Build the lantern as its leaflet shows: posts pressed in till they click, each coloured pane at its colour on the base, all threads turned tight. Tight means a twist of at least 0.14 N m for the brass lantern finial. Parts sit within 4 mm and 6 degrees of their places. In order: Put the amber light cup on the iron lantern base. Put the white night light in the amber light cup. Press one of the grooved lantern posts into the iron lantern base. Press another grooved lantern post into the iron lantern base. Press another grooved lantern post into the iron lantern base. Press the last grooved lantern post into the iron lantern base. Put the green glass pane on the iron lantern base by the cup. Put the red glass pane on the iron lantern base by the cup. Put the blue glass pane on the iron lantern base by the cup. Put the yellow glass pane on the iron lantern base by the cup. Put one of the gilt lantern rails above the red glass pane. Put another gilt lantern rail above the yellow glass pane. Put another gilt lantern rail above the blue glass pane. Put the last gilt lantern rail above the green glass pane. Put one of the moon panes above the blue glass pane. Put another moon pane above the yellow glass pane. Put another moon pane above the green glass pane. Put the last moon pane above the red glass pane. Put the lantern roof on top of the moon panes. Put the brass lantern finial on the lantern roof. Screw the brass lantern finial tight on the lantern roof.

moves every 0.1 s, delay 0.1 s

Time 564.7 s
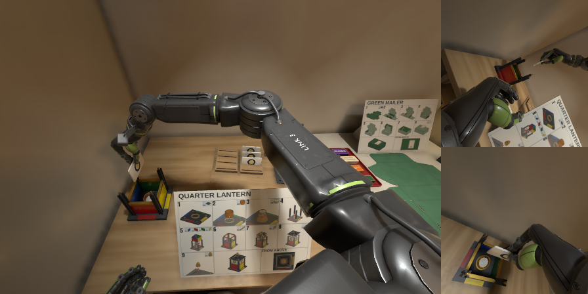C542 R428608349501600499401501515000t514537625i523550625m506553624r490543556l478542551e526553333 L452636274563491577573474437026t515473624i521433625m504433626r488432622l473430609e461614153

R471509488501488500500
R483516493501492500500
R493516497
R500511500
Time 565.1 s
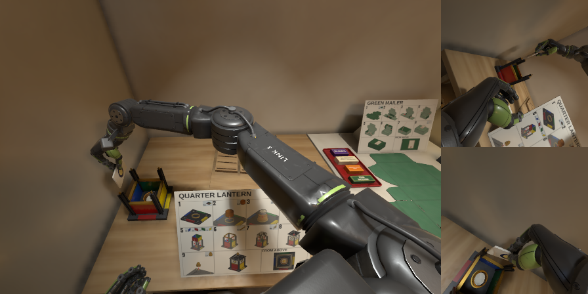C542 R414612345501600499400501496000t514537625i523550625m506553624r490543556l478542551e510559326 L452636274563491577573474437026t515473624i521433625m504433626r488432622l473430609e461614153

hold
hold
hold
Rt505517494i499496499m499493496
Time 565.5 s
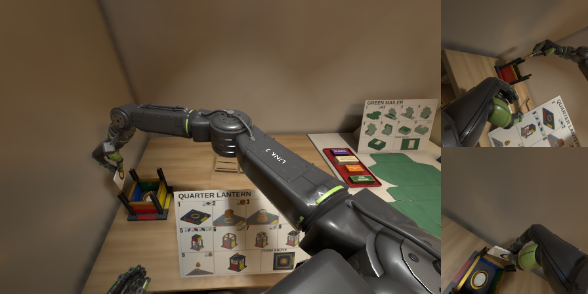C542 R414614345501600500400501496000t514537625i523550625m506553624r490543556l478542551e509561326 L452636274563491577573474437026t515473624i521433625m504433626r488432622l473430609e461614153

hold
hold
hold
Ri498493497
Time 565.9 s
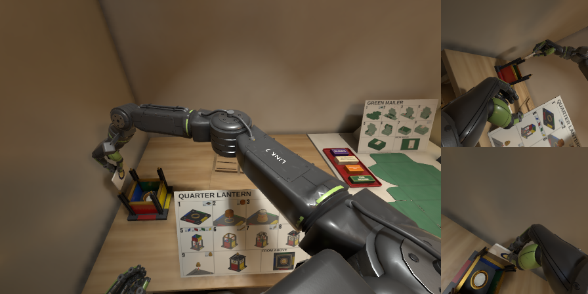C542 R414614345501600500400501496000t515538625i524551626m505553624r490543556l478542551e510561326 L452636274563491577573474437026t515473624i521433625m504433626r488432622l473430609e461614153

R503498499
hold
hold
hold
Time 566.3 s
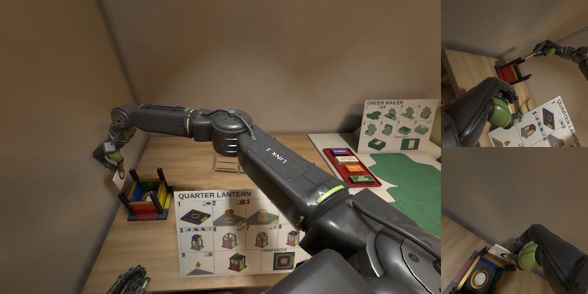C542 R415614345501600500400501496000t515538625i524551626m505553624r490543556l478542551e510561326 L452636274563491577573474437026t515473624i521433625m504433626r488432622l473430609e461614153

R501499500500502501500
R501500501499504501500
R502501502498505501500
R502502502499504500500i499495498
R502505501500502500500
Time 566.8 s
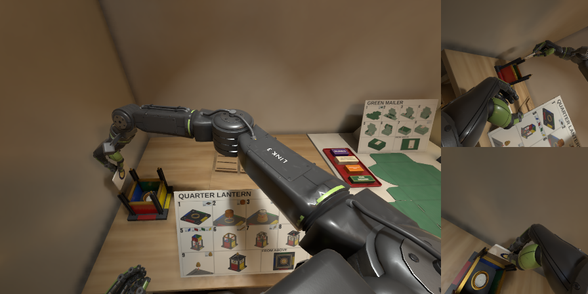C542 R414614345500600499400500500000t515538625i524551626m505553624r490543556l478542551e511561327 L452636274563491577573474437026t515473624i521433625m504433626r488432622l473430609e461614153

R501507500
R501505500
hold
hold
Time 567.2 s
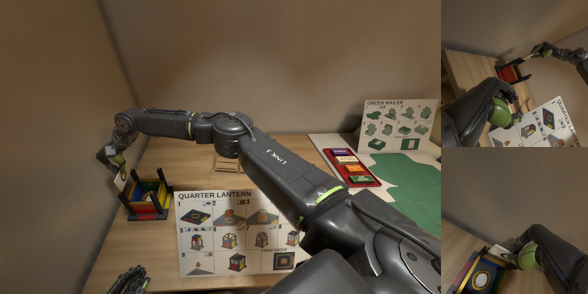C542 R415617346500600498400500503000t515538625i524550626m505553624r490543556l478542551e511563326 L452636274563491577573474437026t515473624i521433625m504433626r488432622l473430609e461614153

hold
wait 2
R500498499500502500500
R499498499500504500500
R500498499500503500500
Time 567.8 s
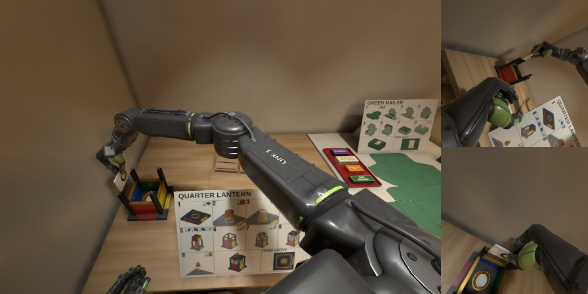C542 R414617346500600498400500505000t515538625i524550626m505553624r490543556l478542551e511563326 L452636274563491577573474437026t515473624i521433625m504433626r488432622l473430609e461614153

hold
hold
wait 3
R501500499500499499500
R501502499
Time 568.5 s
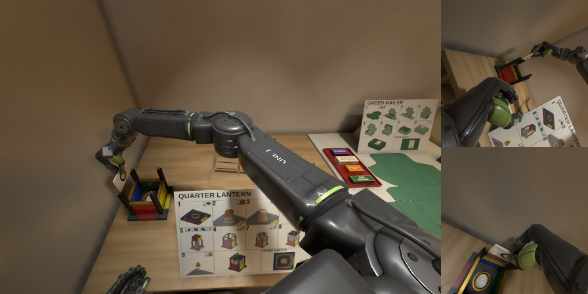C542 R414617346500600498400500507000t515538625i524550626m505553624r490543556l478542551e511562326 L452636274563491577573474437026t515473624i521433625m504433626r488432622l473430609e461614153

R501504499500500500500
R501505500
R502505500t503517494m500493496
hold
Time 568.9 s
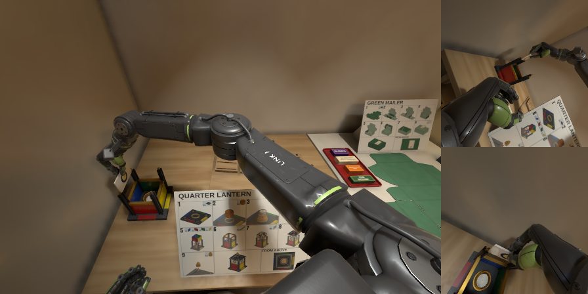C542 R414620346501600498400501506000t515538625i524550626m505553624r490543556l478542551e510564326 L452636274563491577573474437026t515473624i521433625m504433626r488432622l473430609e461614153

hold
hold
R501499499
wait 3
R501504499e500499499
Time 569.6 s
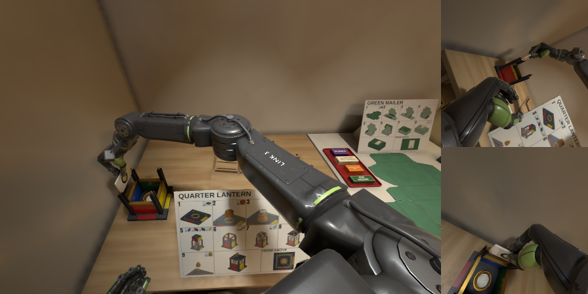C542 R414621346501600498400501506000t515538625i524550626m506553624r490543556l478542551e510564326 L452636274563491577573474437026t515473624i521433625m504433626r488432622l473430609e461614153

R501511499
R501518500
R502521500
R502518500
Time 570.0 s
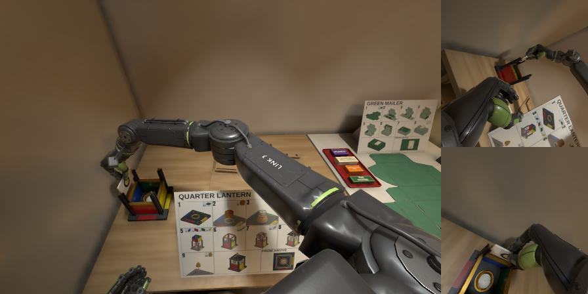C542 R414626346501600498400501506000t515538625i524550626m506553624r490543556l478542551e509567325 L452637274563491577573474437026t515473624i521433625m504433626r488432622l473430609e462614154

R501514499
R501511499
R501508500
R501504500
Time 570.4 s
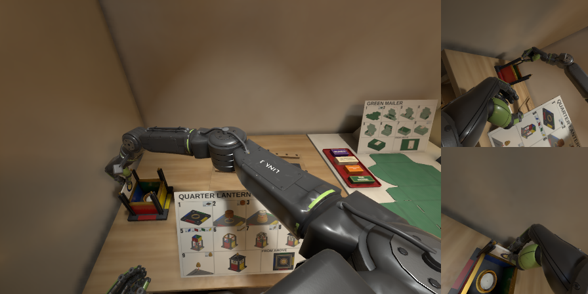C542 R414634346501600498400501506000t515538625i524550626m506553624r490543556l478542551e508571324 L452636274563491577573474437026t515473624i521433625m504433626r488432622l473430609e462614153

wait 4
Rt502509497i499497499m500496498
Rt499500500i500501500m500499500
Rt500498500i500502501m500502500
Rt500496500i501507502m500505500
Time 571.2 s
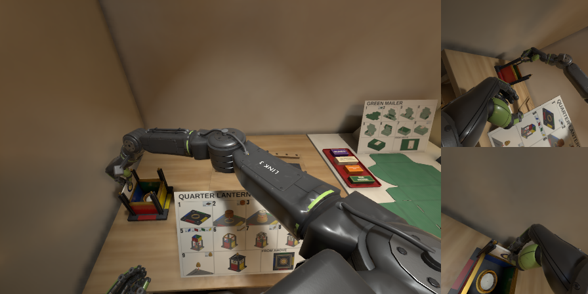C542 R414635346501600498400501506000t515537625i524550626m506553624r490543556l478542551e508572324 L452637274563491577573474437026t515473624i521433625m504433626r488432622l473430609e462614154

Rt501491499i501514500m500512500r500499502l500499501
Rt501491499i500516500m500511501r501496503l501497503
Rt500495499i499510498m500506501r500499505l500499504
Rt500499500i499504499m500502501r500499504l501499503
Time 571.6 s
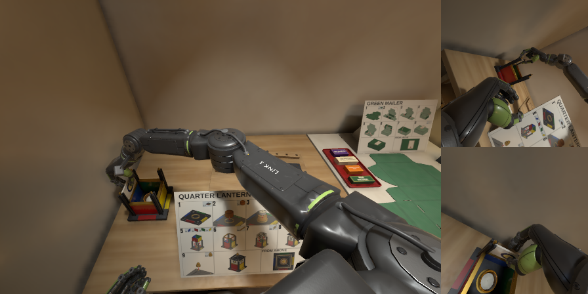C542 R414635346501600498400501506021t515528624i524564626m506564624r490541558l478540553e508572324 L452637274563491577573474437026t515473624i521433625m504433626r488432622l473430609e462614153

Rt500501500r500500507l501499506
Ri500499500r500499505
R501494499t500501500r500500504
R501486499
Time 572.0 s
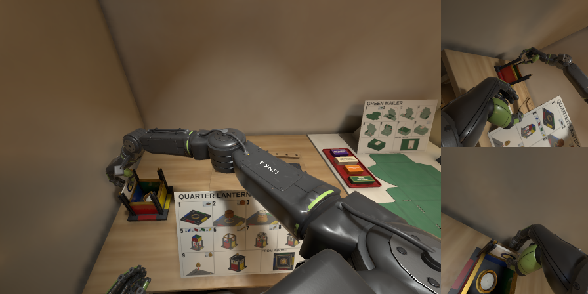C542 R414635346501600498400501506022t515528624i524565625m506565625r490540565l479539559e508572324 L452637274563491577573474437026t515473624i521433625m504433626r488432622l473430609e462614154

R502476499r500500501
R502467499
R509463503500503500500
R523466509500508500500
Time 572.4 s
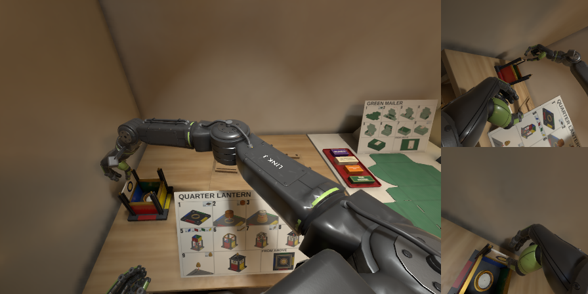C542 R414626346501600498400501506021t515529624i524565625m506565625r490540566l479539559e510567325 L452637274563491577573474437026t515473624i521433625m504433626r488432622l473430609e462614153

R536478514500512500500
R545496517500515500500e544484518 Le500501500
R548507518500516500500e544489515
R549510519500517500500e544492511 Le497502499
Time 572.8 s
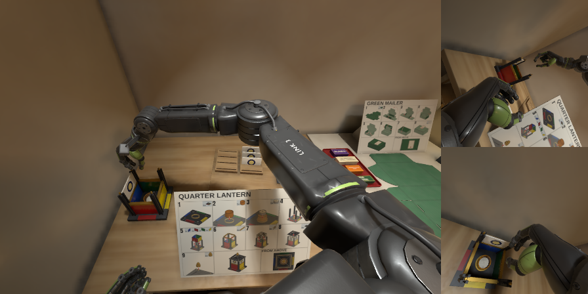C542 R430618352500600499403501526021t515529624i524565625m506565625r490540566l479539559e525559333 L452636274563491577573474437026t515473624i521433625m504433626r488432622l473430609e462614153

R548510519500517500500e541494508
R548510519499517500500e540496505
R548509519499517500500e537498503
R549511519500517499500e536501501
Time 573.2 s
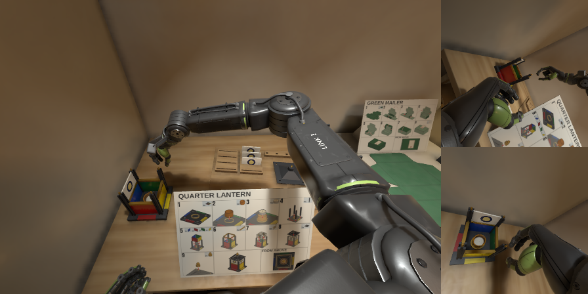C542 R449621360499600498412500547021t515529624i524565625m506565625r490540566l479539559e544555336 L452636274563491577573474437026t515473624i521433625m504433626r488432622l473430609e461614153

R548510519500517499500e535501499
R548510519500517500500e536503497
R548510519500517500500e532503496
R548511519500517499500
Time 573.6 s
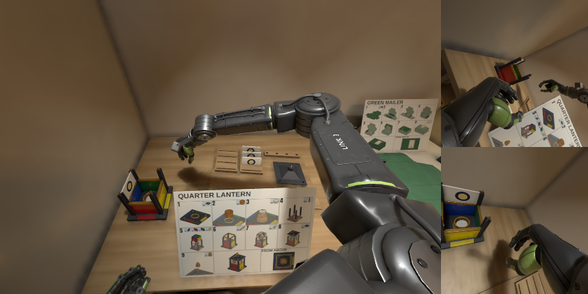C542 R473627369499600499429500571021t515529624i524565625m506565625r490540566l479539559e560556335 L452636274563491577573474437026t515473624i521433625m504433626r488432622l473430609e461614153

R547510519500517499500
R547510518500516499500
R548510520501517500500
R548511519500517500500e525503491
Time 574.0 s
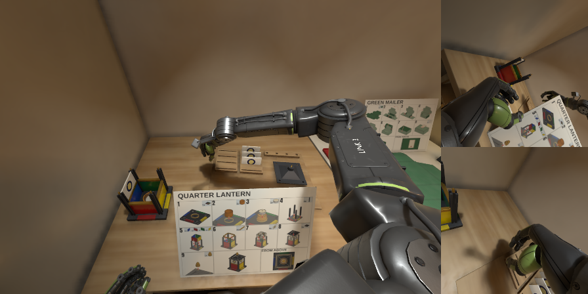C542 R494631377499600499450501586021t515529624i524565625m506565625r490540566l479539559e574558332 L452635274563491577573474437026t515473624i521433625m504433626r488432622l473430609e460614153

R548510519500517499500e522502491
R547509520500517499500e520503491
R547511519500517500500e517505492
R547510519501517500500e517503491
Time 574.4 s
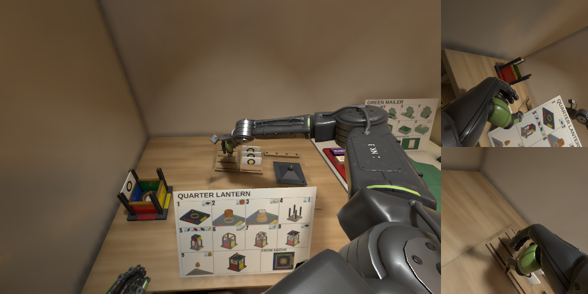C542 R515636386499600499474501596021t515529624i524565625m506565625r490540566l479539559e584560328 L452635274563491577573474437026t515473624i521433625m504433626r488432622l473430609e460614153

R547510519501517499500
R546510519500517499500
R540511516500515500500
R534512513500512500500
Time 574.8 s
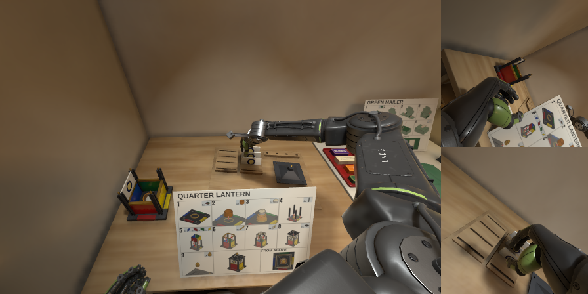C542 R533641393500600499496501600021t515529624i524565625m506565625r490540566l479539559e590562324 L452636274563491577573474437026t515473624i521433625m504433626r488432622l473430609e460614153

R523512509501508499500
R511513505501504499500
R502511501
R500504500500501500500
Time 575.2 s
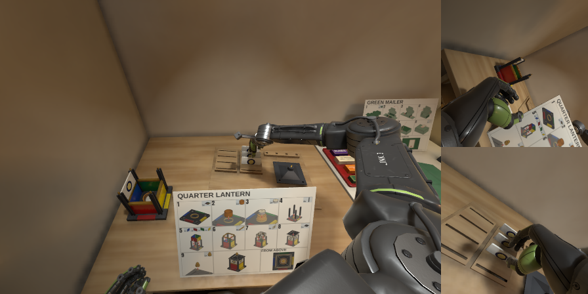C542 R544648397500600500509500600021t515529624i524565625m506565625r490540566l479539559e591565324 L452635274563491577573474437026t515473624i521433625m504433626r488432622l473430609e460614153

hold
hold
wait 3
R498499499
R497499499
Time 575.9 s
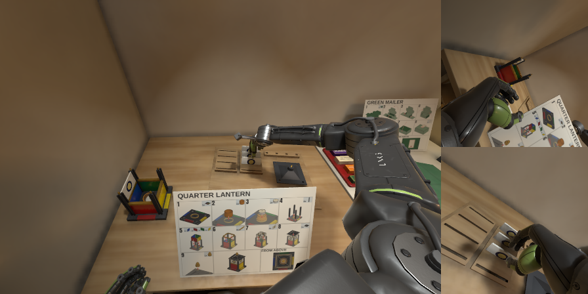C542 R545648398500600500510500599021t515529624i524565625m506565625r490540566l479539559e591565324 L452636274563491577573474437026t515473624i521433625m504433626r488432622l473430609e460614153

R497499499
hold
hold
hold
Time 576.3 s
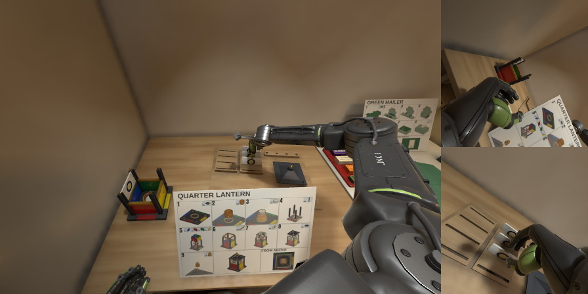C542 R544648397500600500510500599021t515529624i524565625m506565625r490540566l479539559e590566324 L452636274563491577573474437026t515473624i521433625m504433626r488432622l473430609e460614153

R501504501
R501510502e495502503
R501515501500499500500e493503504
R500515500e494506503
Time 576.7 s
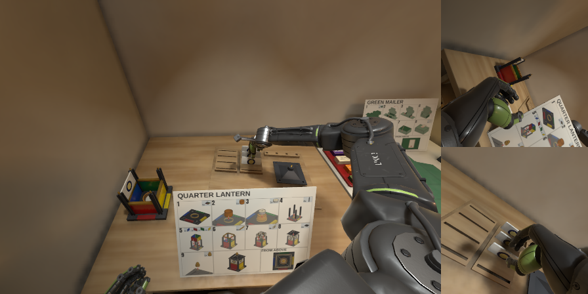C542 R544651398500600500510500600021t515529624i524565625m506565625r490540566l479539559e589566325 L452635274563491577573474437026t515473624i521433625m504433626r488432622l473430609e460614153

R500514500
R499510500
R500504499
R499500499
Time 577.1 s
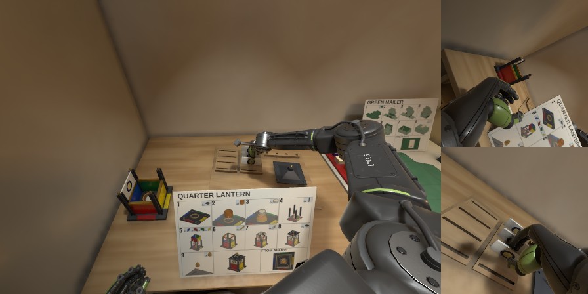C542 R544657398500600500509500600021t515529624i524565625m506565625r490540566l479539559e587568325 L452635274563491577573474437026t515473624i521433625m504433626r488432622l473430609e460614153

hold
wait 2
Rt500504500i500495500m500495500
hold
Ri500495500
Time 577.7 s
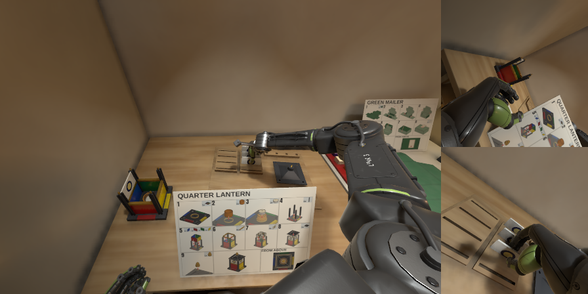C542 R544657398500600500509500600017t515530624i524563626m506563625r490540566l479539559e587569326 L452635274563491577573474437026t515473624i521433625m504433626r488432622l473430609e460614153

Rt500503500i500494500m500495500
Rt500503500i500495500m500495500
Rt500503500i500494500m500495500
Rt500504500i500494500m500495500
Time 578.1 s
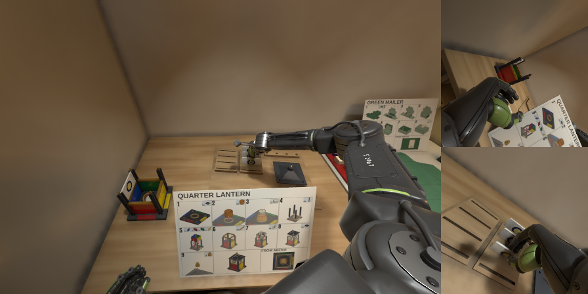C542 R544657398500600500509500600007t515534624i524556626m506556625r490540566l479539559e587569326 L452635274563491577573474437026t515473624i521433625m504433626r488432622l473430609e460614153

Rt500504500m500495500
Rt500504500
Rt500503499i499497499m500499499
Rt501508497i498495498m500497498r500500498l500501498
Rt501513495i498492497m500495496r500500497l501500497
R499495499t501514495
